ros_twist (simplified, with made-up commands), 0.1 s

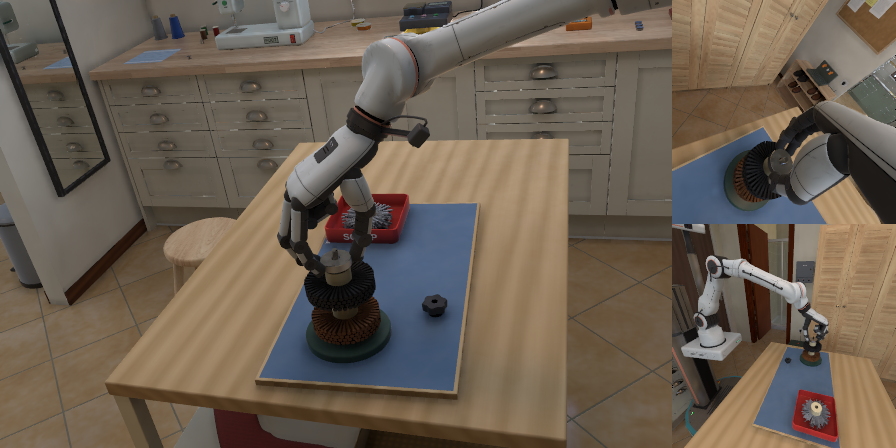R 760 -35 1028, 0 -1 -100, 93 37 -1, 40, tips 22 37 176, 34 98 178, 9 99 177, -15 61 79, -31 59 73. Camera 558 783 1558, 20 -85 -49, -98 -15 -14

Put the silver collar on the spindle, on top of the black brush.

twist: {linear: {x: -0.001, y: 0.000, z: -0.008}, angular: {x: 0.00, y: 0.00, z: 0.00}}
gripper: {position: 0.026}
thumb: {thumb_x: 0.000, thumb_y: -0.045, thumb_z: 0.010}
index: {index_x: 0.005, index_y: 0.025, index_z: 0.005}
middle: {middle_x: 0.000, middle_y: 0.025, middle_z: 0.005}
ring: {ring_x: 0.000, ring_y: 0.000, ring_z: 0.000}
little: {little_x: 0.000, little_y: 0.000, little_z: 0.000}
